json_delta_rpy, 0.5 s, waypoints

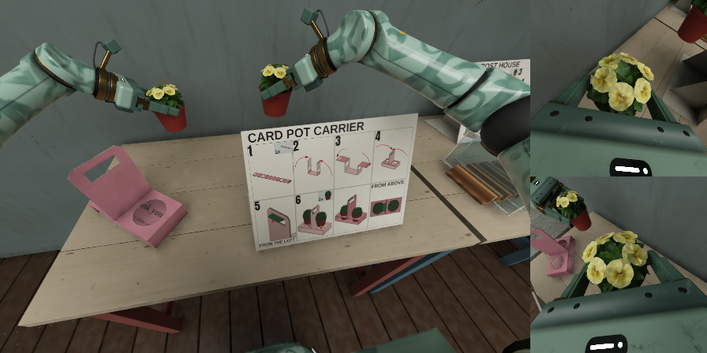R 674 -144 1088, 51 64 -58, 78 -63 0, 97. L 739 153 1039, 37 -73 -58, -89 -45 0, 95. Base. Head -11 47. Camera 180 -17 1290, 67 -13 -73, -20 -98 0

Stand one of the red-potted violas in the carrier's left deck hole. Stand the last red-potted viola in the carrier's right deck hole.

{"right": {"position": {"x": -0.5, "y": 0.7, "z": 0.8}, "grip": 0.86}, "left": {"position": {"x": -0.7, "y": 1.0, "z": 0.7}, "rotation": {"roll": -0.1, "pitch": 0.0, "yaw": 0.0}, "grip": 0.84}, "base": {"forward": -20.2, "left": 129.7, "turn_left": 0.3}}
